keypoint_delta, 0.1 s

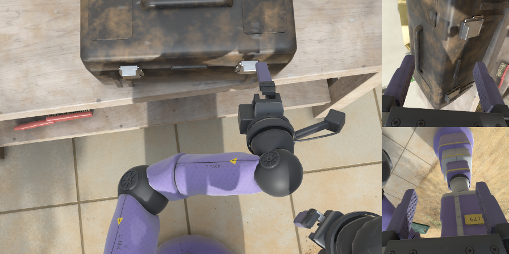R 171 566 -40, 0 100 0, 79 0 -61, 68. L 113 696 189, -3 59 81, 2 81 -59, 68. Camera 939, 0 98 18, 100 0 0

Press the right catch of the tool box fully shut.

done
